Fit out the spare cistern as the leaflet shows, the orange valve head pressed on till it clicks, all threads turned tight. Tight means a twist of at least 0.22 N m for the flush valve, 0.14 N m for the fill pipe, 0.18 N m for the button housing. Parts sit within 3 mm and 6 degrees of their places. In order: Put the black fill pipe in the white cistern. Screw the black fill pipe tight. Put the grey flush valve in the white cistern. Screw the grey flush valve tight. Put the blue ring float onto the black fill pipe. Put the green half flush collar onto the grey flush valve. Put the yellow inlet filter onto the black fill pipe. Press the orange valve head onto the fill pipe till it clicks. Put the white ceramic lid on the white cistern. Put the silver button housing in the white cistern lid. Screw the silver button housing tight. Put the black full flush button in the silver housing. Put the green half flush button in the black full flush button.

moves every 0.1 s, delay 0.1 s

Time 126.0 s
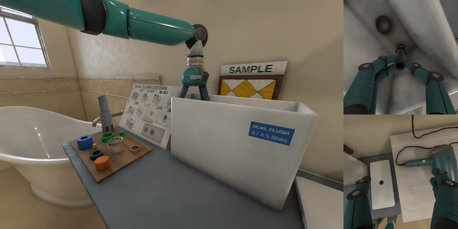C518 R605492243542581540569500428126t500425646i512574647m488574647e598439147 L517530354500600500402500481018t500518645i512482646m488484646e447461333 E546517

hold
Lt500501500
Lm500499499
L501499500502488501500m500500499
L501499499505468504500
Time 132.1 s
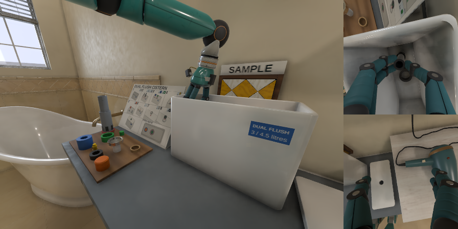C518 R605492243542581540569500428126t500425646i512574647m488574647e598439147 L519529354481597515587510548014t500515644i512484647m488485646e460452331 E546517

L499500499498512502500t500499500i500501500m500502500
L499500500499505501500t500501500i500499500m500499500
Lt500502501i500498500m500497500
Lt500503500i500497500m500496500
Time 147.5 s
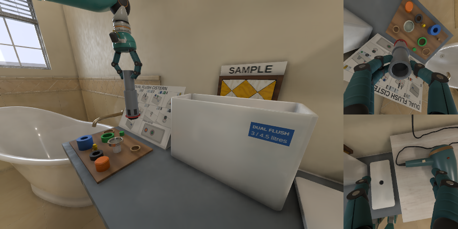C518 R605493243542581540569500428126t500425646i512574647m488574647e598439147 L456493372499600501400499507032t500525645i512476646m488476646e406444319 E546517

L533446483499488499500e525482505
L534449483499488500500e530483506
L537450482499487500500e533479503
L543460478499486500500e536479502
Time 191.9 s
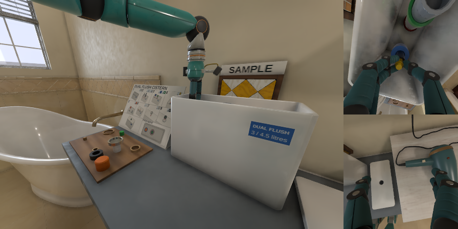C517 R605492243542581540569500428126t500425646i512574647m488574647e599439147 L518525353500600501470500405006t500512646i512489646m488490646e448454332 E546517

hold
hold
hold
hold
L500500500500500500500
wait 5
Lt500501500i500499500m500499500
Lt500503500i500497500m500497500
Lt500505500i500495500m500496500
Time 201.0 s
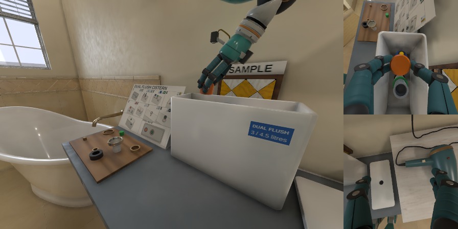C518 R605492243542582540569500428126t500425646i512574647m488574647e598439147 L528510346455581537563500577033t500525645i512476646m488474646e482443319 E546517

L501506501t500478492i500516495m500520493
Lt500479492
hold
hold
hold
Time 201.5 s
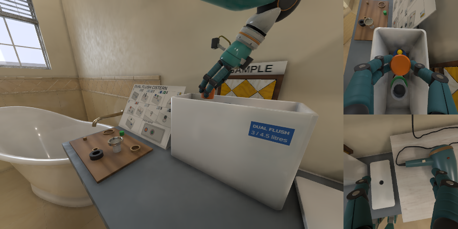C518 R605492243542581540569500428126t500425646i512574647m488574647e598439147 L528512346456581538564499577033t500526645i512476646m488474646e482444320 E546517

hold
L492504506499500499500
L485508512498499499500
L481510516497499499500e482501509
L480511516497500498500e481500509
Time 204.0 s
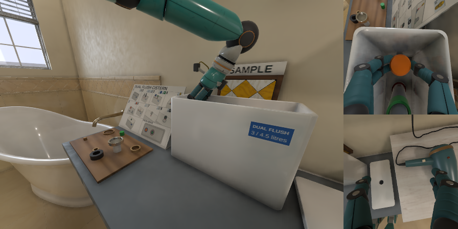C517 R605493243542582540569500428126t500425646i512574647m488574647e599439147 L519527354458584534563501577033t500525644i512477646m488474646e474451326 E546517

L500498500
L500498500
hold
Lt500475490i500519493m500521493
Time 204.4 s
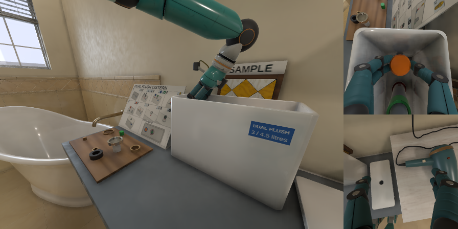C518 R605492243542581540569500428126t500425646i512574647m488574647e599439147 L519526354458585533564501577033t500525645i512476646m488474646e473450326 E546517

Lt500479492i500516495m500518495
Lt500474489i500520493m500522493
L500501500t500471488i500522492m500524492
L500502500t500470486i500523491m500526491
Lt500472488i500521492m500524492
Lt500478492i500517495m500519495
Lt500479492i500516495
hold
R498501501t500504500i500496500m500496500 Lt500482494i500513496m500515496
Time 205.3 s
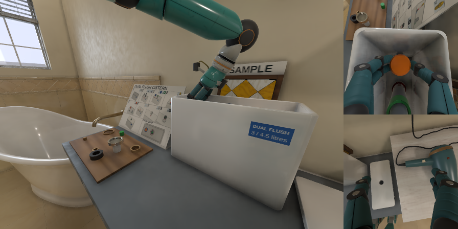C518 R605492243542581540569500428126t500425646i512574647m488574647e598439147 L519526354458584533564501577033t500525645i512476646m488474646e473451326 E546517

R490501506501499502500t500512500i500488500m500488500 Lt500494499i500505499m500505499
R480500513501499503500 L500500500500500499500t500501500i500499500m500499500
R468500522502499505500t500507501i500499500m500499500 L499489500499501493500t500502500i500498500m500498500
R459500528503498507500t500511503i500492502m500492502 L498475500498503485500t500502500i500497500m500497500
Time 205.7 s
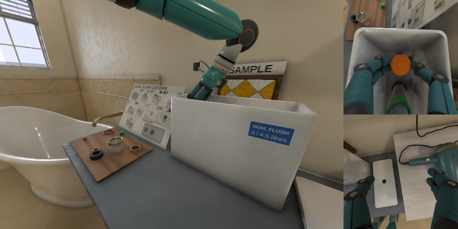C517 R599492247539582542570503429109t500436646i512563647m488563647e600438154 L519526354460585533564500577037t500528645i512475646m488473646e470449327 E546517

R453500531503497507500t500499500i500497500m500497500e502490538 L500464498497504479500e455476505
R451501531504497508500t500499498i500498499m500498499e499489542 L503462496496504477500e454479502
R451501532504497508500t500498498i500503499m500503499e497491543 L509462495496504476500t500501500i500498500
R452500532504497508500t500512501i500492501m500492501 L515464493496504475500t500502500
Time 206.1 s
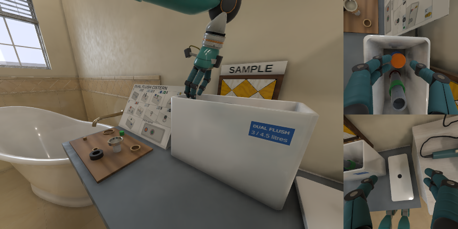C518 R578492261527584547572515432105t500438646i512560647m488560647e600433172 L520511353491595531565482574040t500529645i512472646m488470647e451440328 E546517

R451501532503497508500t500501500i500499500m500499500 L520465490496504475500i500498500
R451502532503497508500t500508501i500493501m500493501 L522467489496503476500t500505500i500495500m500497500
R451501532504498508500t500494499i500503499m500503499e489497543 L523475489496503476500t500513500i500487500m500488500
R452501532504498508500e487498541 L523486489497504476500t500520500i500480500m500480500
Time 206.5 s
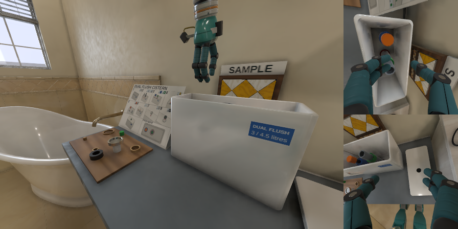C518 R555493275515584552572527436094t500445647i512556648m488556648e595432192 L531495348528593526558463572047t500532645i512469646m488469647e439440327 E546517

R454501530504497508500e485501539 L521495490498504479500t500525500i500475500m500475500
R458500527504497507500t500498499e485502534 L519499491498503484500t500520500i500480500m500480500
R468500521503498505500e488502526 L512501494499501491500
R479500514502499504500e491502517
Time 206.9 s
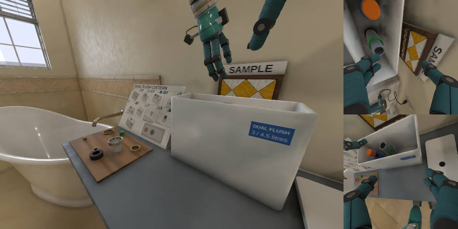C518 R535493287505582557570538440103t500439646i512559647m488559647e588432207 L540493344553582521549450571099t500559646i512443647m488443647e434442328 E546517

R490501507 Lt500501500
R497500502501499501500
L500501500
hold
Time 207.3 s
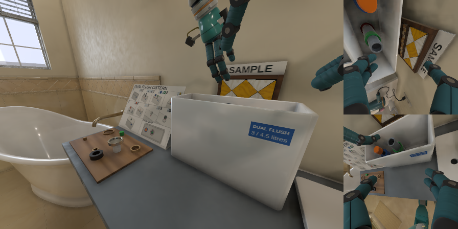C518 R531493290502581558570541441103t500439645i512559647m488559647e587433209 L540493344554581521549449571103t500561645i512440647m488440647e434443328 E546517

B500500499
B500500492
B501500479
B502500465
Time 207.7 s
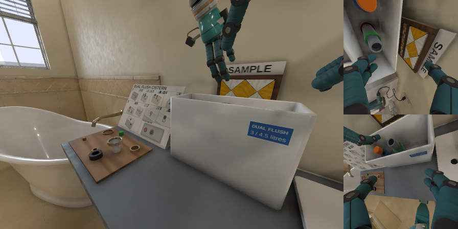C518 R531493290501581558570541441103t500439645i512559647m488559647e588433208 L540493344554581521549449571103t500561645i512440647m488440647e436442328 E546517

B502500452
B502500441
B503500433
B503500430
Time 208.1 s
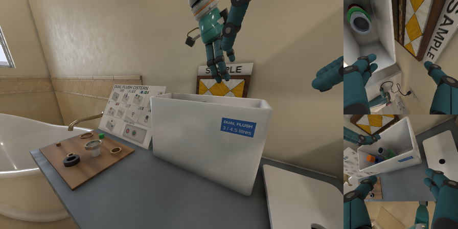C518 R531493290501581558570541441103t500439645i512559647m488559647e588433206 L540493344554581521549449571103t500561645i512440647m488440647e438442329 E546517

B503499429
B503499432
B503500438
B502500447
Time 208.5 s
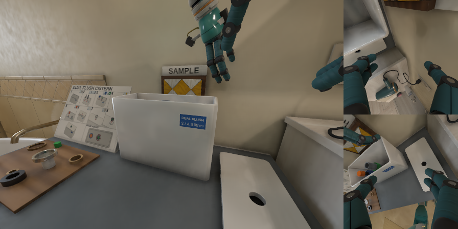C518 R531493290501581558570541441103t500439645i512559647m488559647e588433207 L540493344554581521549449571103t500561645i512440647m488440647e437442329 E546517

B501500458
B501500471
B501500486
hold
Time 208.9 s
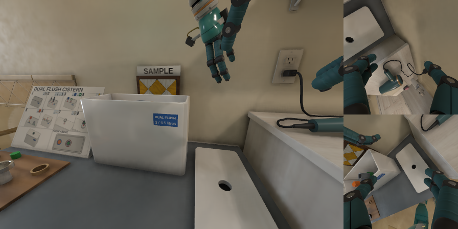C517 R531493290501581558570541441103t500439645i512559647m488559647e588433209 L540493344554581521549449571103t500561645i512440647m488440647e434442328 E546517

hold
hold
hold
hold
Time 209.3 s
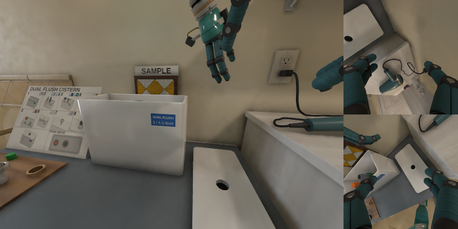C518 R531493290501581558570541441103t500439645i512559647m488559647e588433209 L540493344554581521549449571103t500561645i512440647m488440647e434442328 E546517

hold
E488502
E463505
E435508
E419510
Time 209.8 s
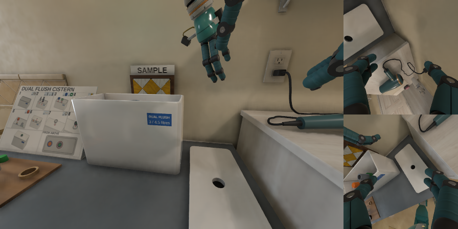C518 R525493292496581558575541447103t500439645i512559647m488559647e589433217 L530493347552581526542449575103t500561645i512440647m488440647e426442322 E541518

E425509
E450506
hold
hold
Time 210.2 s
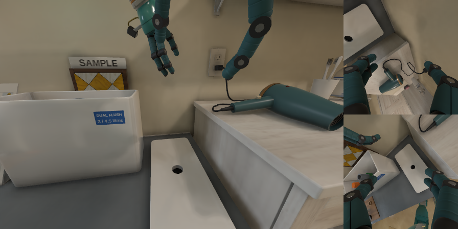C520 R505492297480581554587541471103t500439645i512559647m488559647e587432243 L493492351542581540519449584103t500561645i512440647m488440647e401441296 E524520

hold
hold
hold
hold
R500507498498503501500 L500506498491496502500
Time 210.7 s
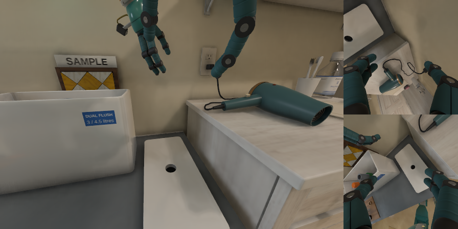C520 R504492297479581554587541473103t500439645i512559647m488559647e587432244 L491492350542581541517449584103t500561645i512440647m488440647e399441294 E523520

R501516497496506503500 L501514496482492505500
R501525496494509504500 L502530497479491506500
R502532494492512505500 L502546500480490506500
R501538492491515505500 L501557502483491507500e524517516
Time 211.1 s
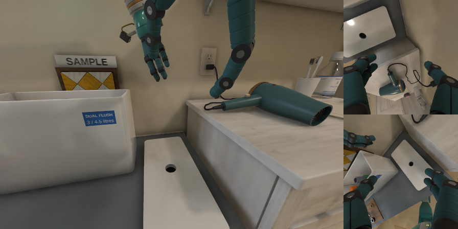C520 R504502295481585549580542458103t500439645i512559647m488559647e586437248 L491505349531593520508477597104t500561645i512440647m488440647e408445300 E523520

R501541492490517505500e494519513 L500560502485492507500e525520515
R501542491490517505500e493521512 L501560502483490508500e530525516
R502542491490518505500e494523512 L501559502481488509500e537530516
R502544491490518505500e494527512 L502559502481488511500e542535514
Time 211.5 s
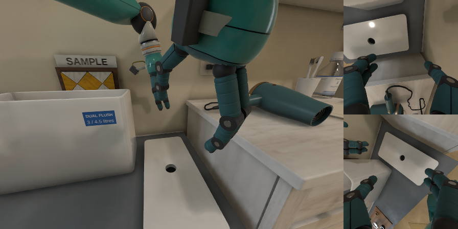C520 R505521291486591540562539432103t500439645i512559647m488559647e583446253 L491532349518598498494504600104t500561645i512440647m488440647e422456308 E523520

R502543492490518504500e494528511 L502554503483489511500e544537510
R502542491491518503500e493528510 L501540502487492508500e536531505
R501541491492518503500e493529509 L500527501492495506500
R501536492493516502500 L500514501496497503500
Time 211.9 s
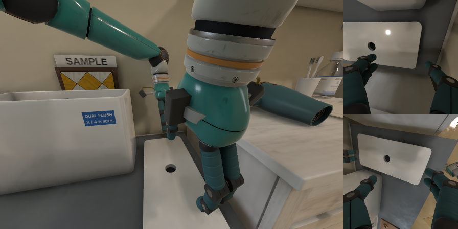C520 R505540286491595530538531413103t500439645i512559647m488559647e580459258 L491550349506597478480523595104t500561645i512440647m488440647e438469310 E523520

R501531494493514501500 L500506500
R501523495495510501500 L500501501
R501515497497507501500 L500500501500500501500
R500508498
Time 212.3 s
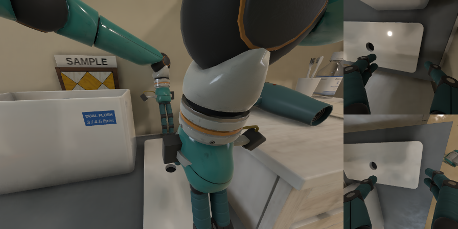C520 R506551284494597524523524406103t500439645i512559647m488559647e579467259 L491552349505597477478524595104t500561645i512440647m488440647e440471311 E523520

hold
R500501500 L500500500
hold
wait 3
R500507500500501500500 L499508499
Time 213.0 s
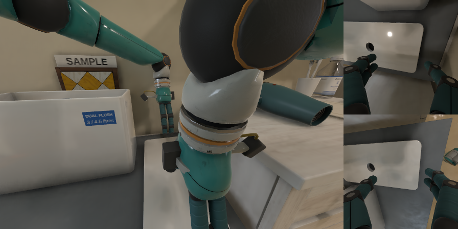C520 R506552284494597523522524406103t500439645i512559647m488559647e579468259 L491552349505597477478524595104t500561645i512440647m488440647e440471311 E523520

R499515500 L497517498
R498519500 L497521498
R498519500500500499500 L497521499501500499500
R499518500 L497520499
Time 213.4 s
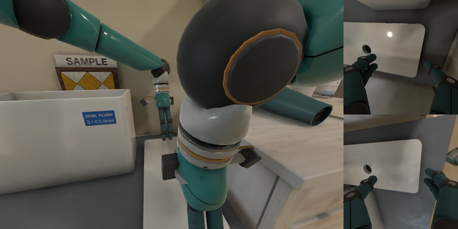C520 R505558284495597523522524405103t500439645i512559647m488559647e577473260 L490559348505597477478524595104t500561645i512440647m488440647e439476310 E523520

R500517499e496509501 L498520499
R500516499e497508500 L500518500
R500514501e498508500 L500516499
R499508506 L501509495
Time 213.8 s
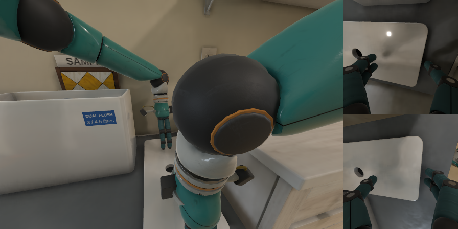C520 R505566284495597523522524405103t500439645i512559647m488559647e575477260 L489567348506597477478523595104t500561645i512440647m488440647e440481310 E523520

R498503510 L502503489
R497499513 L503500487
R497499514 L503500486e496493501
R497499514 L503500486t500495501e497493501
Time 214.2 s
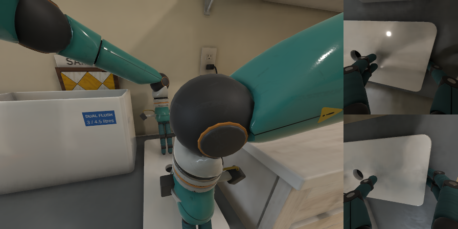C520 R505567287496597522522523405109t500439645i512565646m488565646e574478261 L490569344506597478478522595110t500567644i512440647m488440647e438479310 E523520

R497499513i500492502m500492502 L503501487t500490503
R498499511i500487503m500487503 L503501489498500500500t500484504
R498498510i500483504m500483504 L502501491t500479505
Ri500479504m500479504 L502501492t500475505
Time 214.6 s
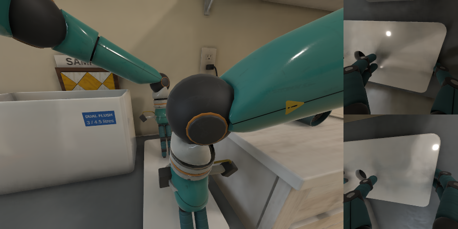C520 R504568290496598521522521405117t500439645i512573643m488573643e572478261 L491569341506598479478522595119t500577641i512440647m488440647e437478310 E523520

R498498509i500476504m500476504 Lt500472505
Ri500474505m500474505 Lt500469505
Ri500471505m500472505 Lt500466505
Ri500469505m500470505 Lt500464505
Ri500467505m500467505 Lt500462504
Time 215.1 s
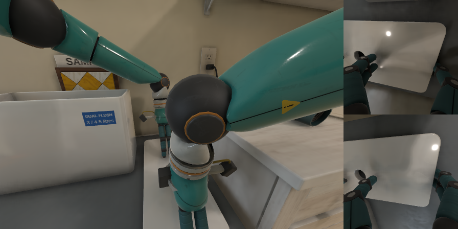C520 R504568289496598520522521405116t500439645i512572643m488572643e572478261 L490569342506598479478522595117t500574642i512440647m488440647e437478310 E523520

Ri500465504m500465504 Lt500460504
Ri500464504m500464504 Lt500459503
Ri500463503m500463503 Lt500458503
Ri500462503m500462503 Lt500457503
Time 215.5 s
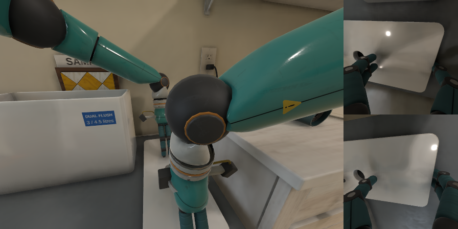C520 R504568289496598519523520405112t500439645i512568644m488568644e572478261 L490569342506598479478521595114t500572643i512440647m488440647e437478310 E523520

Ri500461503m500461503 Lt500457503
Ri500460503m500460503 Lt500456503
R498493514i500459502m500459502 L505497487
R498486515i500459502m500459502 L505491486t500457502
R497479515i500459501m500459501 L506484486
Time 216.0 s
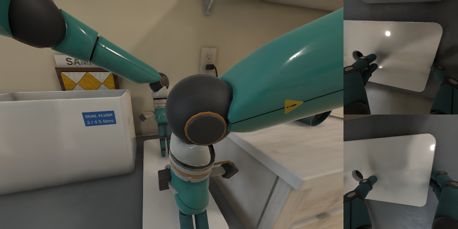C520 R504567288496598519523519404108t500439645i512564646m488564646e573478261 L489568343505598479477521595114t500571643i512440647m488440647e436477310 E523520

R497473515i500459500m500459500 L507479485t500456502
R498467514 L508474483
R498459515i500460499m500460499 L508466484t500455501
R498450516m500459499e503468498 L508458484e495473499
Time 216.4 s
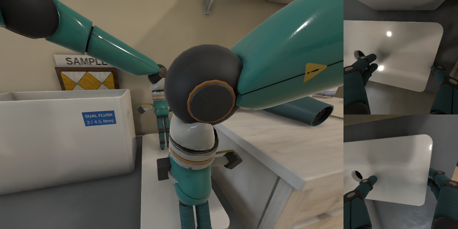C520 R504558288496598520522520405106t500439645i512562646m488562646e575471261 L489558343506598480477521595114t500572643i512440647m488440647e433470310 E523520

R498445516i500459499e503464497 L507453483t500454501e495470498
R497442515e503465496 L507450483e494472497
R497442515m500458498e503467495 L508450483t500453501e495474497
R497442515i500458498e502468493 L508449483e497475496
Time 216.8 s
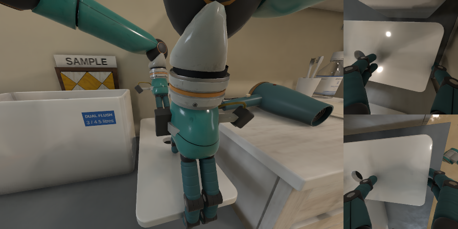C520 R504538288496598520523520405106t500439645i512562646m488562646e576457259 L489538343506598480476521595115t500573643i512440647m488440647e430458309 E523520

R498441515e502469492 L508448483e498475495
R498440515e501469491 L508447483t500451501e499475494
R498442515e500471492 L507449483t500451501e501478494
R497443515 L508449484e502478494
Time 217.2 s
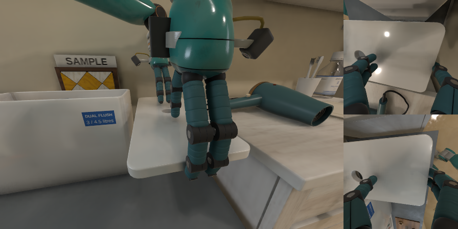C520 R504517288496598520523520405106t500439645i512562646m488562646e577445255 L489517343505598480476521595117t500574642i512440647m488440647e429449307 E523520

R497446514m500457498 L508452484e503479494
R498453514 L508458483e504483495
R498462514 L508467483e503486495
R497473514i500457498 L508477484
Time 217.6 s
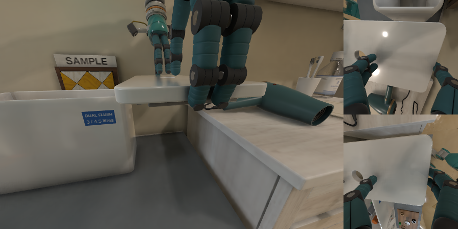C520 R504498288496598520523520405106t500439645i512562646m488562646e577437252 L489499343506598479476521595118t500576641i512440647m488440647e430442305 E523520

R498485514
R498490514
Rm500456498
hold
